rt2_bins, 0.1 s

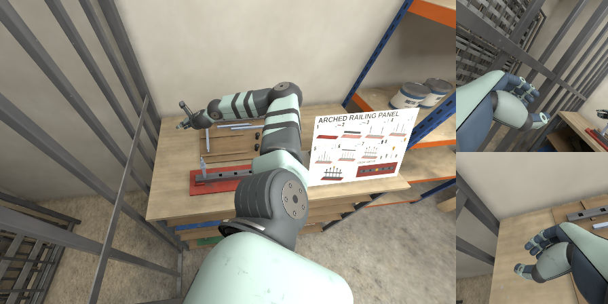R 534 -507 140, 77 35 -53, 16 -91 -37, 26, tips 12 20 105, 17 59 105, 3 59 105, -10 59 102. L 51 265 118, 38 -92 2, -91 -38 -15, 29, tips 12 -19 104, 18 -60 106, 3 -60 105, -11 -60 102. Base. Head -64 52. Camera 83 -69 687, 27 -56 -78, -90 -44 0

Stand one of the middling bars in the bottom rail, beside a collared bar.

0 133 124 129 129 141 122 172 128 128 128 128 128 128 128 128 128 128 128 128 128 128 128 128 128 128 165 128 128 128 128 128 128 128 128 128 128 128 128 128 128 128 128 128
